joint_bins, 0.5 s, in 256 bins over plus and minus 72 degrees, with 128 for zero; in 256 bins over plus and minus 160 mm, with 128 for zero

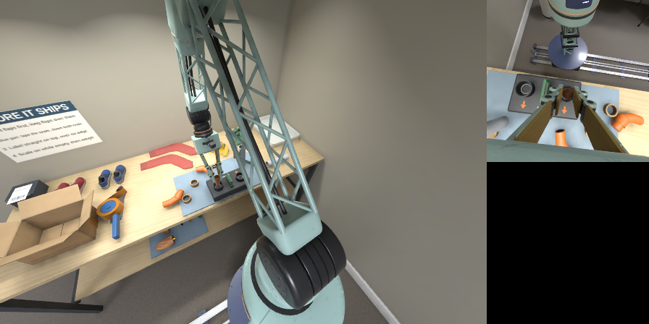R joints 13 42 121 1 39 1, 542 -111 162, -36 10 -93, 26 97 0, 26. Torso joints 226. Base. Camera 38 156 856, 51 -47 -72, -68 -73 0

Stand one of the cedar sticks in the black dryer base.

128 133 128 128 122 129 0 128 128 128 128
